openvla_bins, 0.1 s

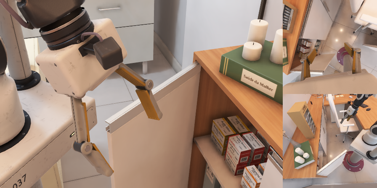R -18 68 502, 39 79 48, -60 61 -51, 111. Camera 1329, -1 -82 -57

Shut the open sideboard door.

138 115 132 123 126 116 144
